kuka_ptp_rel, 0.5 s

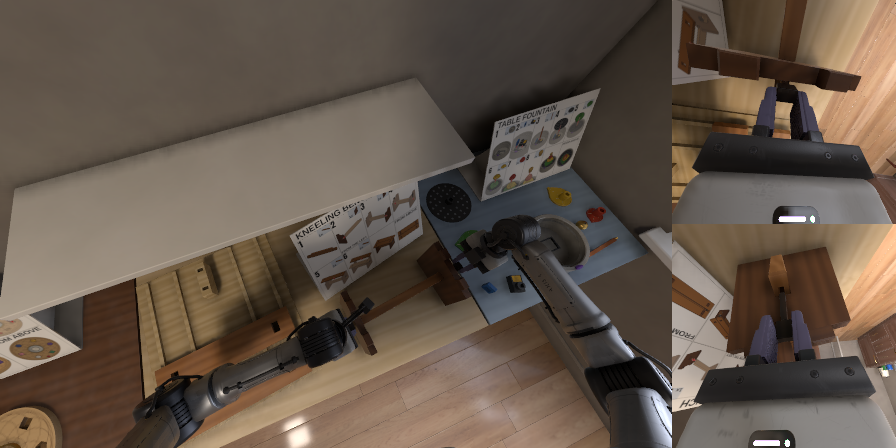R joints 5 47 -16 97 -113 91 84, 389 -377 171, -14 33 -94, -92 -38 0, 21. L joints 11 19 -67 121 16 -86 5, 247 -32 170, 14 -33 -93, -92 -39 0, 21. Torso joints 604. Base. Head -5 66. Camera 219 -5 890, 41 -4 -91, -9 -100 0

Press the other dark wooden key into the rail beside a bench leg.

R: PTP_REL {A1 0.09, A2 -0.86, A3 -0.59, A4 -1.53, A5 -0.39, A6 -1.04, A7 -1.04}
R: GRIP(0.0)
L: PTP_REL {A1 0.09, A2 -0.67, A3 -0.18, A4 -2.02, A5 -0.20, A6 1.32, A7 -0.34}
L: GRIP(0.0)
